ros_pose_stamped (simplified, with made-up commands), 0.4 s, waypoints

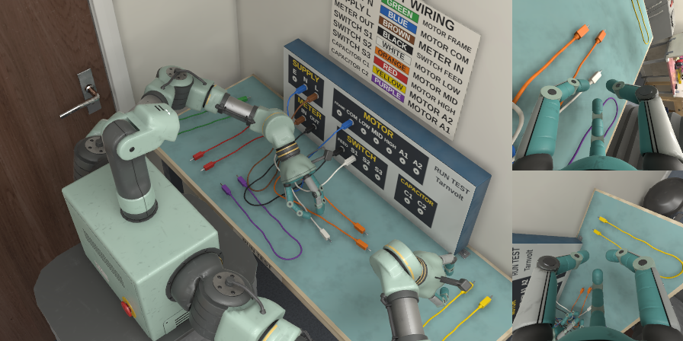R 487 -370 199, 64 -6 -77, -76 7 -64, 30, tips 0 -23 146, 20 11 147, -20 11 147. L 491 17 56, -9 -76 -64, -8 -64 77, 30, tips 0 23 146, 20 -11 146, -20 -12 146. Base. Camera -261 -752 1411, 40 54 -75, 78 -62 -3
right_pose: {position: {x: 0.4869, y: -0.3698, z: 0.1989}, orientation: {x: -0.634, y: 0.693, z: -0.253, w: 0.230}}
right_gripper: {position: 0.0298}
right_thumb: {thumb_x: 0.0000, thumb_y: -0.0230, thumb_z: 0.1463}
right_index: {index_x: 0.0200, index_y: 0.0112, index_z: 0.1468}
right_middle: {middle_x: -0.0197, middle_y: 0.0114, middle_z: 0.1466}
left_pose: {position: {x: 0.4909, y: 0.0169, z: 0.0560}, orientation: {x: 0.904, y: -0.055, z: -0.024, w: 0.423}}
left_gripper: {position: 0.0296}
left_thumb: {thumb_x: 0.0000, thumb_y: 0.0231, thumb_z: 0.1465}
left_index: {index_x: 0.0196, index_y: -0.0112, index_z: 0.1462}
left_middle: {middle_x: -0.0195, middle_y: -0.0117, middle_z: 0.1464}
base: {forward: 0.0000, left: 0.0000, turn_left: 0.000}

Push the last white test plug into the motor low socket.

right_pose: {position: {x: 0.4866, y: -0.3695, z: 0.1993}, orientation: {x: -0.634, y: 0.693, z: -0.254, w: 0.230}}
right_gripper: {position: 0.0297}
right_thumb: {thumb_x: 0.0000, thumb_y: -0.0226, thumb_z: 0.1464}
right_index: {index_x: 0.0198, index_y: 0.0112, index_z: 0.1469}
right_middle: {middle_x: -0.0196, middle_y: 0.0115, middle_z: 0.1467}
left_pose: {position: {x: 0.4898, y: 0.0117, z: 0.0512}, orientation: {x: 0.905, y: -0.058, z: -0.026, w: 0.421}}
left_gripper: {position: 0.0293}
left_thumb: {thumb_x: 0.0000, thumb_y: 0.0226, thumb_z: 0.1465}
left_index: {index_x: 0.0198, index_y: -0.0110, index_z: 0.1464}
left_middle: {middle_x: -0.0195, middle_y: -0.0118, middle_z: 0.1464}
